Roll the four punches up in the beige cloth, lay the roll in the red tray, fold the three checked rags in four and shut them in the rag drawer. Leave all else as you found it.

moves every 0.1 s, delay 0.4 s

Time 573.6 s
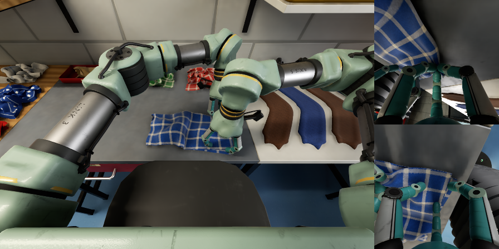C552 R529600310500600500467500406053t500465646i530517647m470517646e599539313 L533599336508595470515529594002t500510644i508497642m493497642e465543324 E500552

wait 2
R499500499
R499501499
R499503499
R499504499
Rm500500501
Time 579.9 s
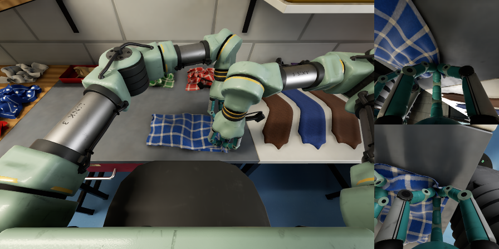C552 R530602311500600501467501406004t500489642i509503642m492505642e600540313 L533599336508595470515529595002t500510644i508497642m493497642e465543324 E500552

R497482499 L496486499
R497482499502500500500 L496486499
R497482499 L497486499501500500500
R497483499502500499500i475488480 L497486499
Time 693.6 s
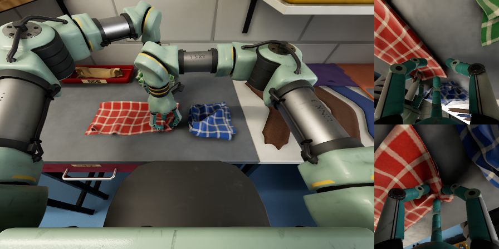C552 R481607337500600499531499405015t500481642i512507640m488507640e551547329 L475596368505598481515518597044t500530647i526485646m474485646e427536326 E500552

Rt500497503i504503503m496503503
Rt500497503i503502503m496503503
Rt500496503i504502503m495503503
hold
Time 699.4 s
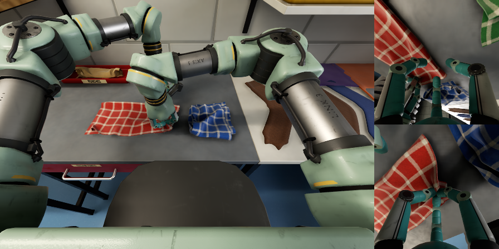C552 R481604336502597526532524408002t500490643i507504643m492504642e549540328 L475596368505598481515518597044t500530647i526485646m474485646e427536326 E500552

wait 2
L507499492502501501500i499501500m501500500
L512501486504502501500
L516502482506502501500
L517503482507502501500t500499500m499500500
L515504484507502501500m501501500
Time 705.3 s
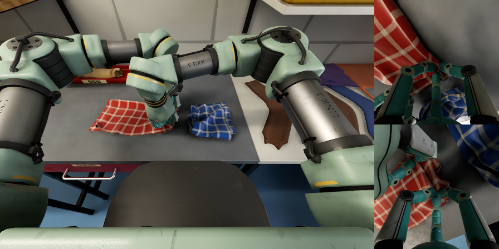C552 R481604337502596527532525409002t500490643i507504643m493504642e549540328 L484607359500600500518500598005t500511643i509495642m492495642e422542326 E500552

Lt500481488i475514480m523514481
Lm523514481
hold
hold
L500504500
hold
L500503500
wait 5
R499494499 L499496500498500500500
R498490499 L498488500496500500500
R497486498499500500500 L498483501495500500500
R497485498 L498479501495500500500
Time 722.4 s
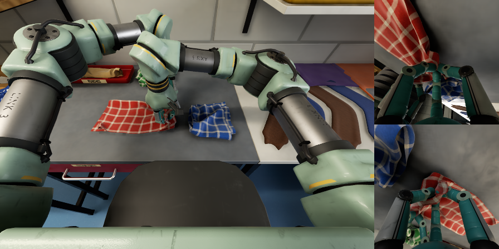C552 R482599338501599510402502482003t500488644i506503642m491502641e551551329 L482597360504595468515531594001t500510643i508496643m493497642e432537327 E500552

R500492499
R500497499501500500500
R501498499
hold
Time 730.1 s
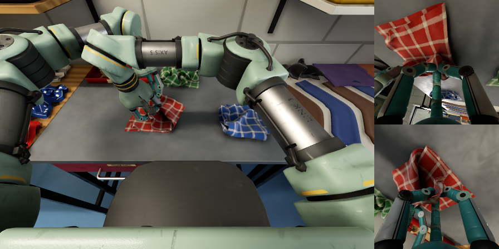C552 R465594335512597520403515483002t500488644i507503642m492501641e528539321 L467594358523593472485532594001t500510643i508496643m493497642e411539318 E500552

R486509499 L486509500
hold
R498501499
hold
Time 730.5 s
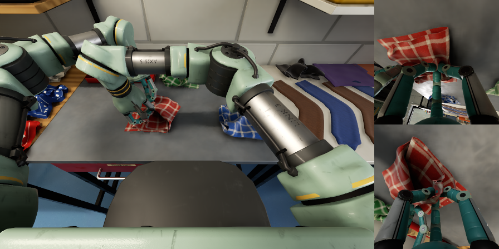C552 R458599336510597520402513483002t500488644i507503642m492501641e522544319 L460599359524593473482532593001t500510643i508496643m493497642e406542317 E500552

L501499499
hold
R501499498500500502500t500519488i479489483m523490484 L500499499500499502500t500482489i476513482m522512483
R501500498499500503500t500510495i490495494m512497494 L501500500500497505500t500491495i487506492m511506493
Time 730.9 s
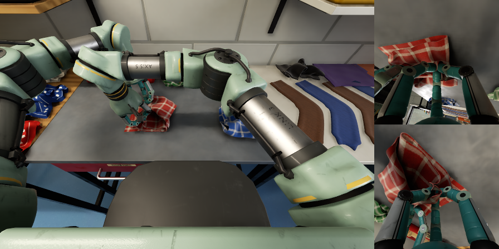C552 R456601336509598520402513483002t500488644i506502642m492501641e521545319 L459601359524593473481532593001t500510643i508496643m493497642e406542316 E500552

R500500498498500505500t500497501i505504503m497506503 L501500500501495509500t500505501i502497501m496497502
R499501498498500506500t500493503i510507505m491509505 L500501500502494510500t500509503i508494503m490494504
R498501497498500507500t500490502i513509504m488511505 L499501500502495511500t500512503i511493503m487492504
R497500497498500507500t500492502 L497501500503495510500i510494503
R497500497497500506500m494503501 L497500501503495510500t500508502i505497502
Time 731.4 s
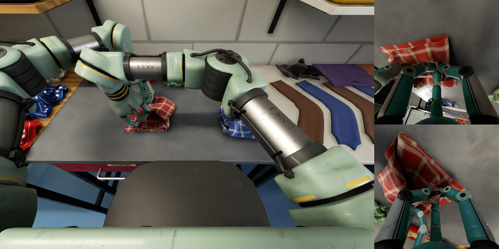C552 R456601336507598519402510483004t500487644i508503643m491502642e522546320 L458601359521594473478531592003t500510644i509496643m493496643e407542317 E500552

R496500497497499506500i502501500m498501500 L495500501504495510500t500503501i501499501m497498501
R493500496498499507500t500498500i501500500m499500500 L494500501504496509500t500503501i501500500m497499501
R491500496498500507500i501500500 L491500501505496509500t500502500
R489500495498500507500t500498500i502501500m498501500 L490500501505497509500t500503499i501499499m497499500
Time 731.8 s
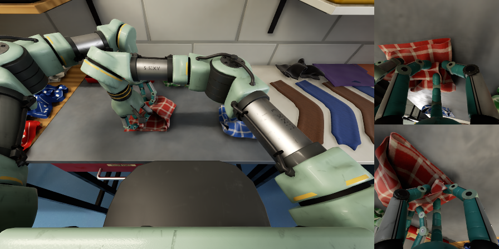C552 R455602335499599517402502483029t500478647i520512647m480512647e525549321 L457602360511597477469525592028t500522647i519489647m481489646e408540317 E500552

R488499496497500507500 L488500501505497509500i501499500
R487499495498500507500t500498500i502501500 L488499501504498507500t500501500i501499500
R488499495499500507500e496516498 L487499501502498506500t500499500
R487499495500500507500i501501500m499501500e496514498 L487499502501499504500t500499500i501499500
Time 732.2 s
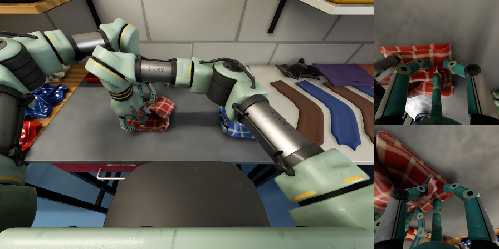C552 R451602334492599514402494482032t500476647i521512647m479512647e526553321 L454602361502598483462517591032t500525647i520489647m478487647e408538317 E500552

R487499495500500507500e497509499 L486499502501500504500
R487499495500500506500t500499500 L486500502i501499500
R488499495500500506500m499500500 L486499502500500503500t500501500i501500500
R490499495t500499500i501500500m499500500 L489499502i501500500
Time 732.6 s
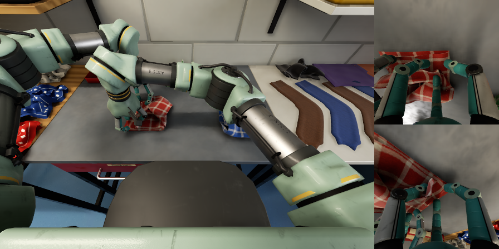C552 R447602332484598512402487482036t500474647i523513647m478513647e525557321 L449602362495599486459511591035t500525646i521488647m477486647e407536316 E500552

R493500495500500504500 L493499501
R497499494501499502500 L497498500t500501500i501499500m499502499
R500497493 L499496500501501500500
R502495493t500499500i501501500 L500494500500502500500t500501500i501499500m498502499
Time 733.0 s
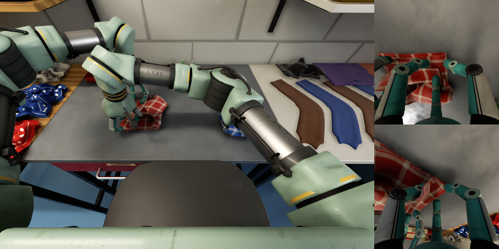C552 R444600330478597512404480481038t500473647i523513647m477513647e526556320 L446600362493599486459510590036t500525646i522487647m477485647e408534314 E500552

R503492493501499500500 L502490499500503499500m498502500
R505488493501498500500 L503487499500504498500t500501500i501500500m498501500
R507485493502498500500 L505485498500504497500m500500501
R509483493502497500500m499501500 L506483498500505497500t500501500i501499500m500498501
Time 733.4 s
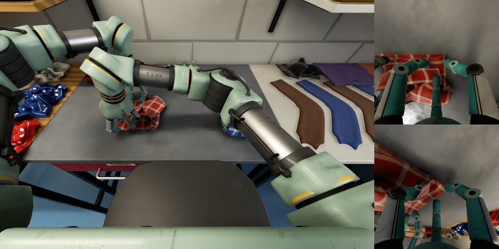C552 R443599328476596513404479480039t500472646i524513647m476514647e526556320 L445600362493599486459510591037t500526646i523487647m477487646e408533314 E500552

R511481492502497500500 L507481498500505497500
R513480492502497499500 L509479499500506496500t500501500i501499500
R516478492502497499500 L512478498499507495500
R514481493502497499500 L511481498499506496500
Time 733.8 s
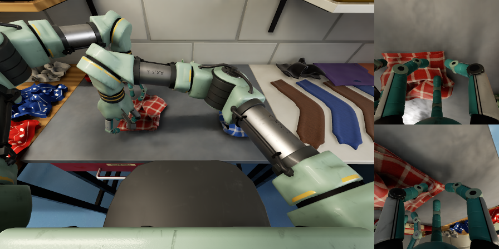C552 R445595326476596514405480478040t500472646i524514647m476514647e527554320 L446596362495599486464511593039t500527646i524486647m475487647e408531313 E500552

L508488498
R505494497
hold
hold
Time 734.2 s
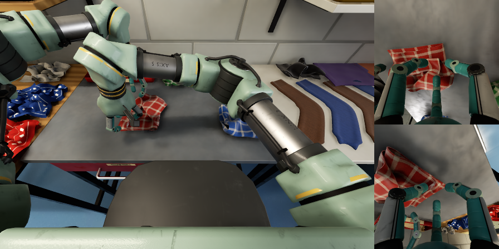C552 R449589324476596515405481474041t500472646i524514647m476514647e531549321 L450589362498599486471513595041t500528646i524485647m476486647e409528313 E500552

hold
R515496497500497498500 L506497498501501500500
R530493496499493497500 L511495498502502500500
R542491495499491496500 L515494497502503499500
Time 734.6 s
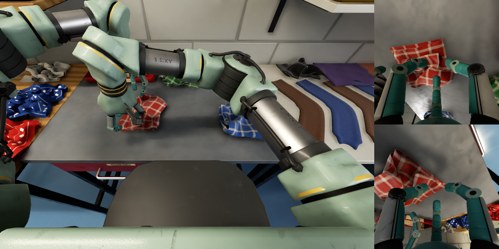C552 R450588324477596516406481473041t500472646i524514647m475514647e532548322 L450588362499599486472514595041t500528646i525485647m476486647e409527313 E500552

R546490495498490495500 L516494497502504499500
R546490494498489494500 L516494497502504499500
R545490494498489494500 L516494497502503500500
R545490494498489494500 L516494497502503500500
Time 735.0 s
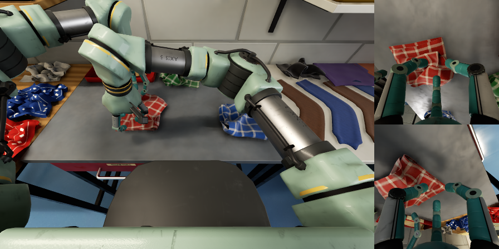C552 R457587323478597514407484468041t500472646i524514647m475514647e538546323 L453587361499599487474512596041t500528646i525485647m476486647e410527313 E500552

R546490494498490494500 L516495497502503500500
R546490495498490495500 L516495498502504499500
R546490495498489495500 L516495498502504499500
R546490494498489494500 L516494498502504499500
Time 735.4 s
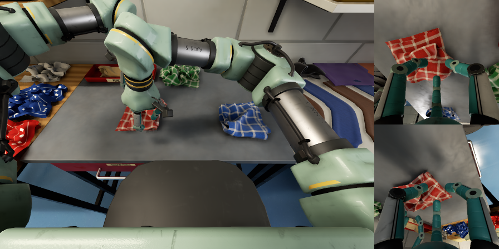C552 R472584321483598510410489457041t500472646i524514647m475514647e549543325 L458586361499599489478510597041t500528646i525485647m476486647e412526314 E500552

R546490494498489494500 L516494497503503500500
R545490494498490494500 L516494497503503500500
R545490494498490494500 L516494497502503500500
R545491494498490494500 L516494498502503499500
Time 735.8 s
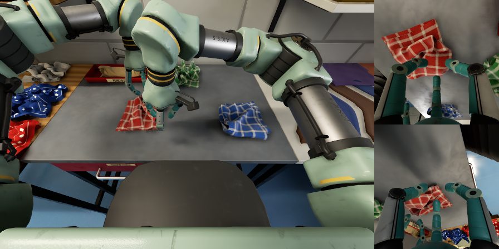C552 R487581320488599506416493447041t500472646i524514647m475514647e562539324 L462585361500600491482508598041t500528646i525485647m476486647e414525315 E500552

R545490494498489494500 L516494498502504499500
R546490494498489495500 L516494497502504499500
R543491494498490495500 L515494497502503500500
R531493495 L511496498502502500500
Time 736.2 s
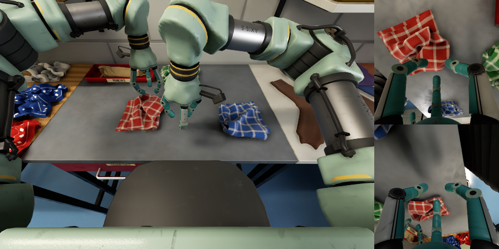C552 R502578318494600503422497437041t500472646i524514647m475514647e573534322 L467583360499600494486506599041t500528646i525485647m476486647e416524315 E500552

R517496497
hold
R501499499500499499500
hold
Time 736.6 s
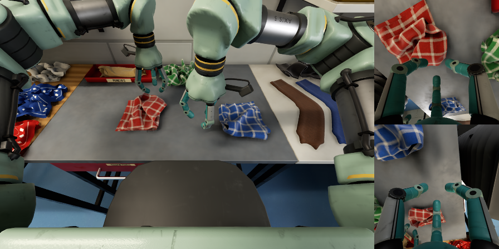C552 R516576317499600500430499429041t500472646i524514647m475514647e585531319 L472582360500600496489504599041t500528646i525485647m476486647e419524316 E500552

hold
L500498498
R496499500500499500500 L492498497
R487499503500496500500 L477497493
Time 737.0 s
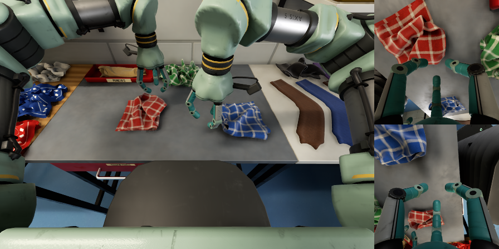C552 R517575316500600500431500428041t500472646i524514647m475514647e586530318 L473582360500600497490503599041t500528646i525485647m476486647e419524316 E500552

R479499505500492500500 L464496490501499500500
R473500506500490500500 L456496488
R471501506500489500500 L456496487502499500500
R471501506500489500500 L457497486
R471501507500489500500e472501506 L459497485501499500500
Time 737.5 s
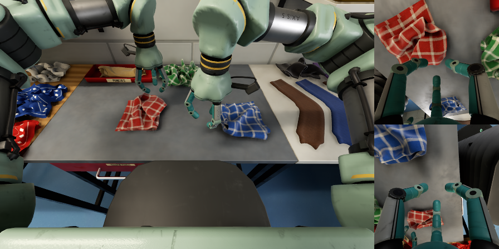C552 R515576317500600500432500426041t500472646i524514647m475514647e582529319 L469581359500600497490503599041t500528646i525485647m476486647e414523314 E500552

R471502507500490500500e470503506 L461498485
R470503507501489500500 L463498484501499500500
R469503507501489500500 L465499484
R469503507501489501500 L466498483500499500500
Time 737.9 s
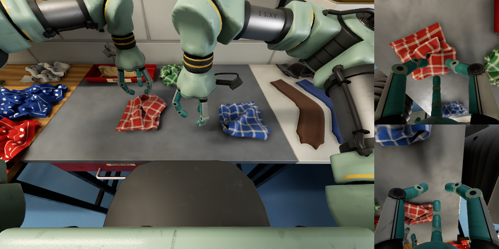C552 R506576319500600499442500419041t500472646i524514647m475514647e574528321 L455581355500600499489501599041t500528646i525485647m476486647e401523307 E500552

R468503507500489501500 L468498482500499500500
R468504507500489501500 L470498482500498500500
R467506508500489500500 L472499481
R466508508501488500500 L473500481500498501500
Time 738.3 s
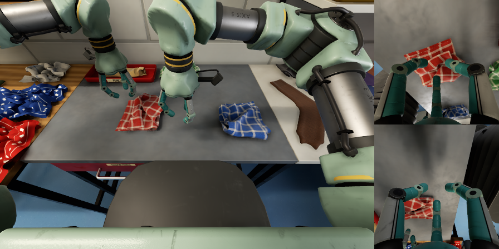C552 R496577322501600500453500412041t500472646i524514647m475514647e563529322 L442581350500600500488500599041t500528646i525485647m476486647e391524300 E500552

R465510508501488500500 L474500480
R464512508500488501500 L475501479
R463514508500488501500 L476501479500498500500
R463516509500488501500 L477501479
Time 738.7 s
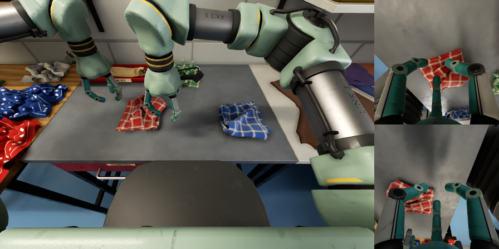C552 R485579325501600499464500407041t500472646i524514647m475514647e553529323 L432581345501600500486500599041t500528646i525485647m476486647e383525292 E500552

R462517509501487500500 L478502478500498500500
R461518509501487500500 L480502477
R460519509501487500500 L482503476499498500500
R467515507501490501500 L486502480
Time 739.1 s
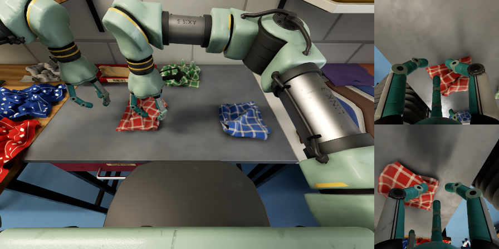C552 R473584328501600499477499403041t500472646i524514647m475514647e541531322 L424581338500600500484500599041t500528646i525485647m476486647e377527284 E500552

R480509504 L492501487
R492503501500497501500
hold
hold
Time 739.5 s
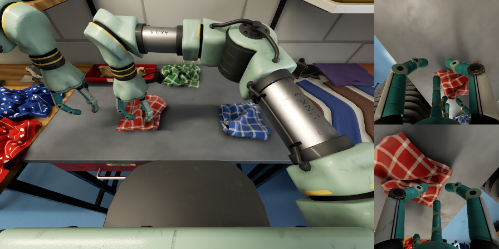C552 R460590331501600500492500400041t500472646i524514647m475514647e527534319 L417583331501600500482500598041t500528646i525485647m476486647e371529277 E500552

hold
R500507498
R500515498501500500500
R500523498
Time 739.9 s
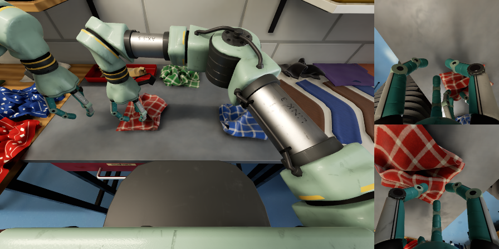C552 R450594329500600499494500400041t500472646i524514647m475514647e518536314 L409585327500600500483501599041t500528646i525485647m476486647e363532274 E500552

R500523499 L501498499
R500516499
R501508499
R501502498
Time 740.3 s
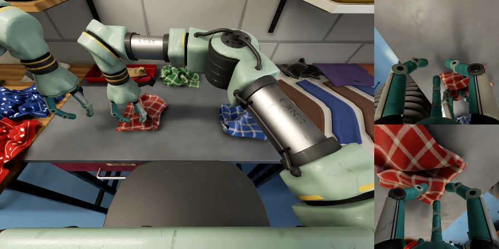C552 R456595332500600500496500400041t500472646i524514647m475514647e525537319 L415583329500600499482501598041t500528646i525485647m476486647e371530276 E500552

hold
hold
hold
R501500499
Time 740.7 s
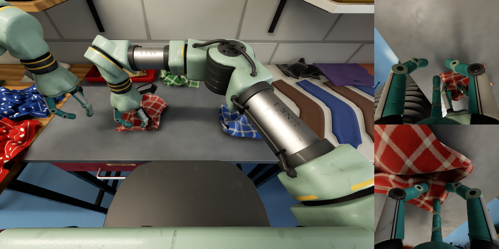C552 R456600332500600500496500400041t500472646i524514647m475514647e525540319 L415583329500600499482501598041t500528646i525485647m476486647e370529276 E500552

R501501499
R501502499
R501502499
R501502499
R501502499
hold
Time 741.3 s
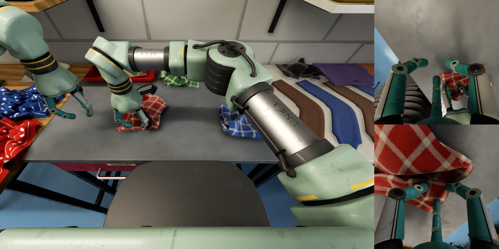C552 R456601332500600500496500400040t500472646i524514647m476514647e525540319 L415583329500600499482501598041t500528646i525485647m476486647e370529276 E500552

R501502499
R501503499t500503499i497498499m504498499
Rt500508497i490494496m511494496
Rt500513495i484491493m517490493
Rt500512495i485492493m515491493
Rt500513495i484491492m516491492
R501500499t500507499i492496498m508496497
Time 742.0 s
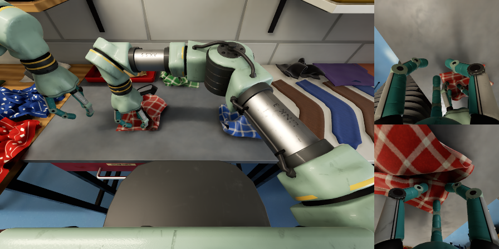C552 R455601332500600500496500400038t500473646i523513646m477513646e525541319 L415583329500600499482501598041t500528646i525485647m476486647e370530276 E500552

R502500499t500501502i499500502m501500501
R502501499t500498502i502502503m499502502
R501503499t500497502i503502503m498502503
R501503499t500497502i503502503m497503503
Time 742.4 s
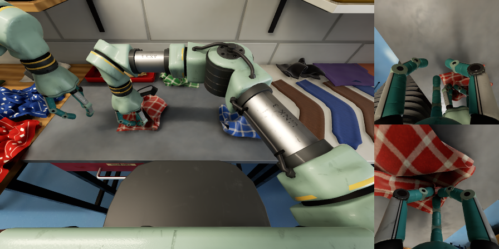C552 R456602332500600500496500400004t500487641i508504639m492504639e525541319 L415583329500600499482501598041t500528646i525485647m476486647e371529276 E500552

Rt500496503i504503503m496503503
Rt500495503i505503503m495503503
Ri506504503m495503503
Rt500493504i508505504m493505504
Rt500490504i510506504m490506504
Ri510506504m490506504
Rt500489504i511507505m489506504
